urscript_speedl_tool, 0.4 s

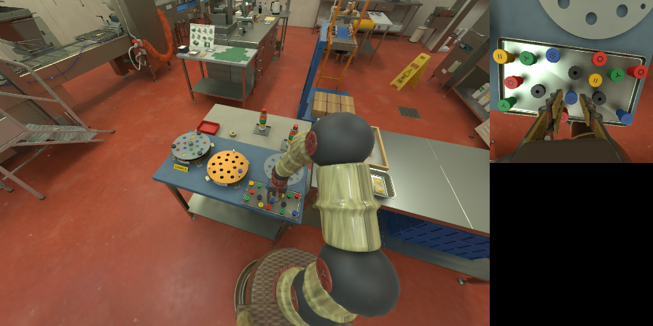R 163 864 412, 0 100 1, 99 0 -15, 36. Camera 1761, 0 79 62, 100 0 0

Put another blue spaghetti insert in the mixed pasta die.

speedl(in_tool([0.000, 0.000, 0.002, 0.00, 0.00, 0.00]), a=5)
rq_move(222)
